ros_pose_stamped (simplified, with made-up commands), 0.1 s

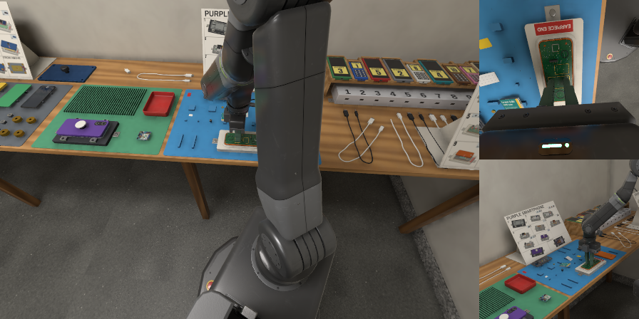R 331 292 36, 0 0 -100, -91 -42 0, 16. Base. Camera -106 38 597, 51 29 -81, 50 -87 0
pose: {position: {x: 0.3310, y: 0.2917, z: 0.0363}, orientation: {x: -0.844, y: 0.537, z: 0.001, w: 0.002}}
gripper: {position: 0.0165}
base: {forward: 0.0000, left: 0.0000, turn_left: 0.000}

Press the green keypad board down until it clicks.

pose: {position: {x: 0.3308, y: 0.2911, z: 0.0338}, orientation: {x: -0.843, y: 0.537, z: 0.002, w: 0.002}}
